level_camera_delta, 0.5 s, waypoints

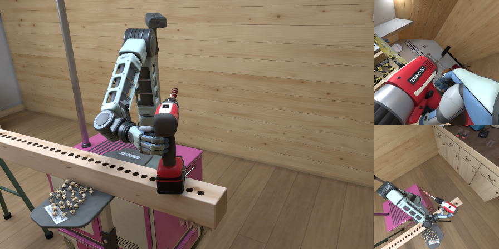R -72 360 777, 100 0 -4, -4 1 -100, 65, tips 13 1 105, 18 77 106, 4 79 105, -11 80 102, -23 76 91. Camera 1446, -1 39 92, 100 4 0

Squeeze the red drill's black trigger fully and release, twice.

R501500500500500500516t500483495i500517496m500517497r500516497l498519490
